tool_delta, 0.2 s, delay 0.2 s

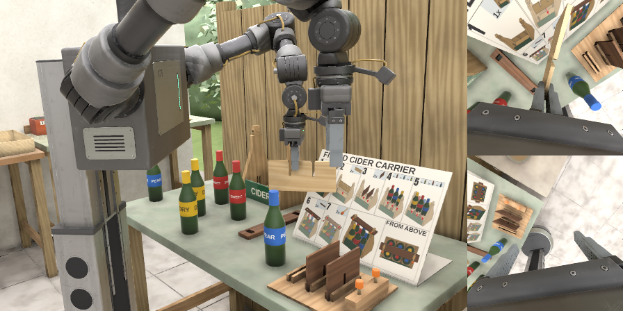R 171 183 755, 0 100 0, -15 0 -99, 110. L 171 344 1259, 0 100 -1, -26 -1 -97, 5. Camera 592, -1 23 97, 100 5 0

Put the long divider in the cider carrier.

R500500500 L430415500501500534495
